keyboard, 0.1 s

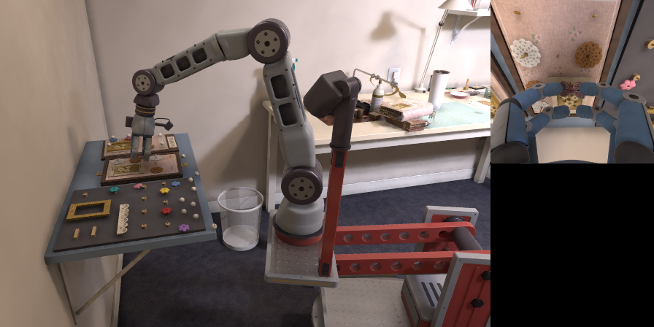R -342 509 1069, -22 97 -8, 29 -1 -96, 22, tips 19 -20 131, 18 18 130, -18 13 128, -18 -13 128. Base. Camera 1382, 0 44 90, 100 0 0

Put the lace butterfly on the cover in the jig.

> d7 f5 w8 e1 x15
